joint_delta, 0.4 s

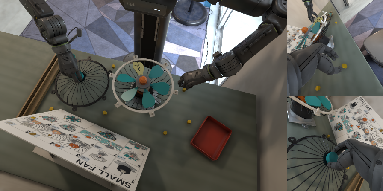R joints 106 65 -115 122 73 -44 28, 480 -192 98, 0 0 -100, 81 58 0, 28, tips 14 18 104, 19 59 105, 4 59 105, -8 36 47, -18 35 43. L joints 97 85 -111 123 111 -51 -52, 377 263 58, 0 0 -100, -22 97 0, 27, tips 13 -19 104, 20 -59 105, 6 -59 105, -9 -34 56, -18 -33 50. Torso joints 645. Base. Camera 793 144 732, -42 -7 -90, -25 97 4

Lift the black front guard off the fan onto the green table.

R457492490491444531526485t504535485i498477492m500482492r500499500l501499501 Lt500500500m500500500r500500500l500500500 B500500500
